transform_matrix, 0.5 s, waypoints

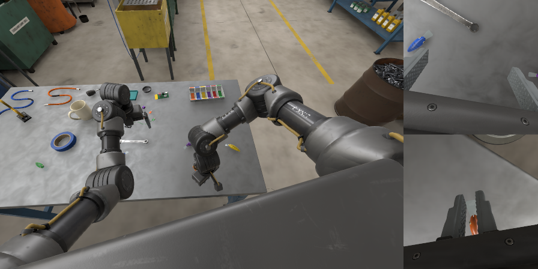R 335 -94 53, 0 0 -100, -49 87 0, 15. L 612 161 161, 0 0 -100, 0 -100 0, 110. Base. Camera 118 -18 768, 53 -14 -84, -26 -97 0
right matrix: -0.874 -0.486 0.002 0.335 -0.486 0.874 0.001 -0.094 -0.002 0.000 -1.000 0.053; gripper: 0.015
left matrix: 1.000 0.000 0.000 0.612 0.000 -1.000 0.000 0.161 0.000 0.000 -1.000 0.161; gripper: 0.110
base: 0.000 0.000 0.000

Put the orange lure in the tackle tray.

right matrix: -0.601 -0.799 0.003 0.391 -0.799 0.601 -0.003 -0.141 0.000 -0.004 -1.000 0.125; gripper: 0.007
left matrix: 1.000 0.000 0.000 0.612 0.000 -1.000 0.000 0.161 0.000 0.000 -1.000 0.162
base: 0.000 0.000 0.002
